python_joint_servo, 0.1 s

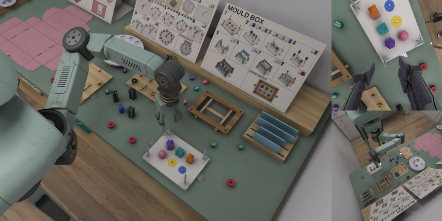R joints -36 104 74 122 69 95 30, 565 -181 136, -1 0 -100, -87 49 0, 48. Torso joints 618. Base. Camera 113 -516 987, 46 36 -81, 61 -79 0
arm.servo_j([-0.630, 1.822, 1.292, 2.127, 1.202, 1.663, 0.530])
arm.gripper.move(0.048)
torso.move(0.618)
base.move(0.000, 0.000, 0.000)

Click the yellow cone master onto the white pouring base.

arm.servo_j([-0.649, 1.822, 1.342, 2.040, 1.243, 1.656, 0.490])
